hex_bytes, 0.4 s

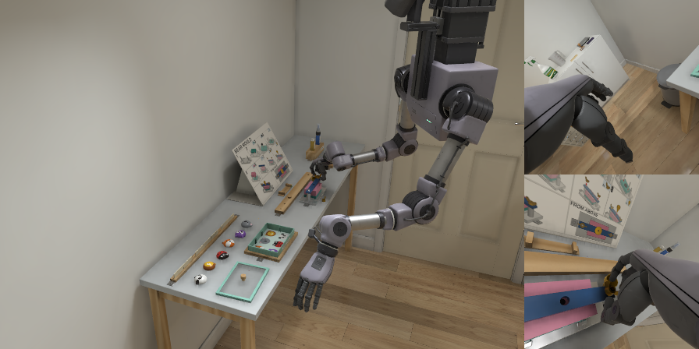R 262 983 2012, -1 100 7, -43 -7 90, 17, tips 15 24 108, 23 69 110, 5 44 74, -11 40 66, -27 38 59. L 130 931 1093, -2 100 0, 65 1 76, 96, tips 15 12 123, 26 -105 124, 5 -106 125, -16 -106 122, -40 -102 103. Base. Camera 1048, -1 43 90, 100 2 0

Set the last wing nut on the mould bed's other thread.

80C7D46EC7C285A8C0D1E800800800800800800800800800800800800800800800800800800800800800000800800800800800800800800800800800800800800800800800800
